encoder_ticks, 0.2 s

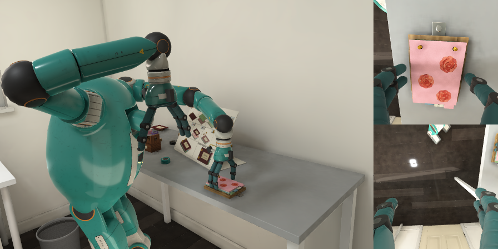R joints 89 109 -57 121 117 -99 -9, 310 -384 325, 0 0 -100, 68 73 1, 126, tips 0 -75 146, 12 74 147, -12 74 147. L joints 90 20 -83 71 -93 77 116, 473 -41 37, -3 -2 -100, 68 73 -3, 98, tips 0 58 145, 12 -57 147, -12 -57 147. Torso joints 480. Base. Camera 440 -1111 539, -9 97 -24, 100 8 -6
3056,3291,1396,3426,3377,922,1940,126,0,-75,146,12,74,147,-12,74,147,3068,2276,1102,2856,995,2921,3366,98,0,58,145,12,-57,147,-12,-57,147,480,0,0,2048

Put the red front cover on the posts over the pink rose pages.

3056,3291,1396,3426,3377,922,1941,126,0,-75,146,12,74,147,-12,74,147,3088,2302,1115,2894,1010,2943,3380,98,0,58,145,12,-57,147,-12,-57,147,480,0,0,2048
